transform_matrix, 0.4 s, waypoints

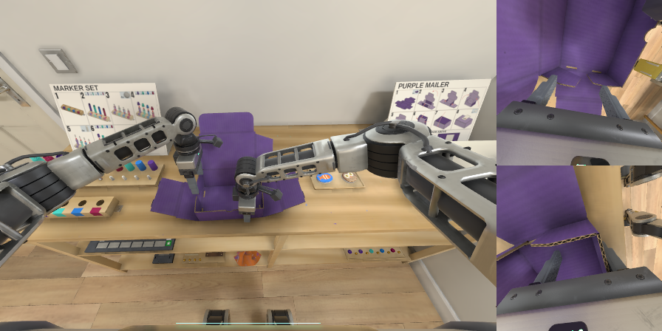R 386 2 813, 3 0 -100, -100 5 -3, 69. L 445 170 896, -17 -1 -99, -98 -6 17, 81. Base. Head 0 49. Camera 114 -1 1342, 66 0 -75, 0 -100 0
right matrix: -0.050 -0.998 0.033 0.386 -0.999 0.051 0.003 0.002 -0.005 -0.033 -0.999 0.813; gripper: 0.069
left matrix: 0.063 -0.984 -0.168 0.445 -0.998 -0.062 -0.013 0.170 0.002 0.169 -0.986 0.896; gripper: 0.081
base: 0.000 0.000 0.000
head: 0.001 0.848

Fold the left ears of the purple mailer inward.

right matrix: -0.052 -0.999 0.006 0.385 -0.999 0.052 0.003 0.000 -0.003 -0.006 -1.000 0.798; gripper: 0.071
left matrix: 0.068 -0.979 -0.191 0.422 -0.998 -0.067 -0.013 0.165 0.000 0.191 -0.982 0.878; gripper: 0.078
